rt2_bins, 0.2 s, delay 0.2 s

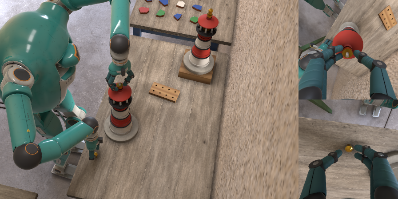R 333 -277 48, 0 0 -100, -18 98 0, 30, tips 0 -24 145, 12 23 146, -12 23 147. L 412 -98 355, -1 -2 -100, 80 60 -2, 25, tips 0 22 146, 12 -21 146, -12 -21 147. Base. Camera 683 -942 1504, -10 57 -82, 97 23 4

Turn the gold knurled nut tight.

0 128 128 128 128 128 128 196 128 128 128 128 128 128 128 128 128 127 128 128 128 129 189 204 128 128 128 128 128 128 128 128 128 128 128 128
